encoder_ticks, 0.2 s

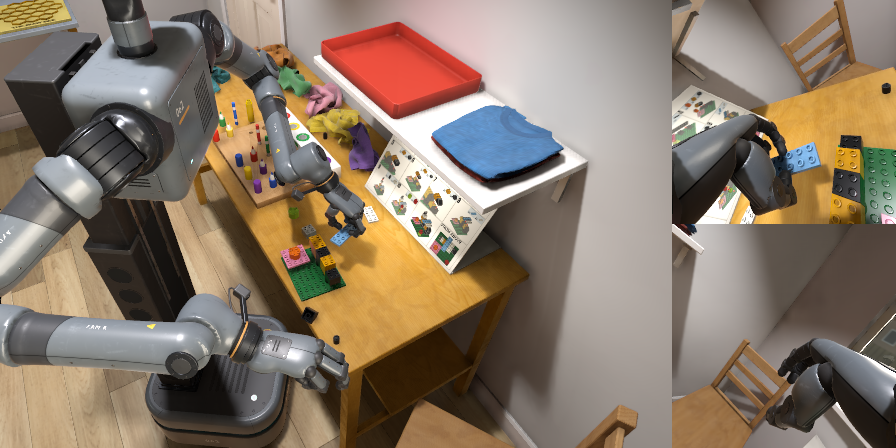R joints -50 53 32 129 -139 25 -153, 419 -412 298, 47 -6 -88, 87 -15 47, 44, tips 17 16 124, 26 77 125, 6 77 125, -13 40 67. L joints 15 52 -67 120 -2 -57 67, 424 88 115, 0 -1 -100, -95 30 -1, 10, tips 17 -27 108, 26 -64 109, 6 -44 68, -13 -41 60. Torso joints 772. Base. Camera 465 -776 1045, -5 69 -72, 100 8 1
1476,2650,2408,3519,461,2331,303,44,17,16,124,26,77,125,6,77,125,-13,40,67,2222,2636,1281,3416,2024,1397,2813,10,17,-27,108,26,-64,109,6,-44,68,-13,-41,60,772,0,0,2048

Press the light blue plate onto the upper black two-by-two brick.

1476,2650,2408,3519,461,2331,303,45,17,16,124,27,77,125,6,77,125,-13,41,66,2240,2661,1249,3428,2054,1461,2740,0,18,-31,107,25,-62,108,6,-44,68,-13,-41,60,772,0,0,2048
